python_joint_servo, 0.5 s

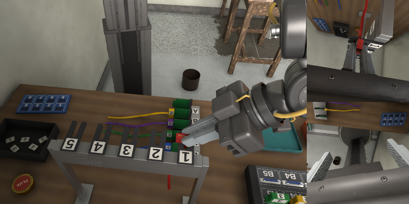R joints 136 21 -78 136 -72 48 -142, 299 -111 506, 0 0 -100, 0 -100 0, 110. L joints 94 2 -111 32 -63 63 25, 660 27 299, -24 -67 -71, 94 -34 0, 9. Torso joints 841. Camera 881 -90 660, -65 14 -74, 21 98 0
right.servo_j([2.368, 0.362, -1.357, 2.373, -1.261, 0.842, -2.476])
right.gripper.move(0.110)
left.servo_j([1.638, 0.028, -1.938, 0.564, -1.102, 1.093, 0.433])
left.gripper.move(0.009)
torso.move(0.841)

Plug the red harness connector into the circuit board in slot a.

right.servo_j([2.368, 0.358, -1.356, 2.372, -1.259, 0.841, -2.471])
left.servo_j([1.576, 0.249, -1.589, 0.962, -1.198, 0.731, 0.471])
left.gripper.move(0.000)
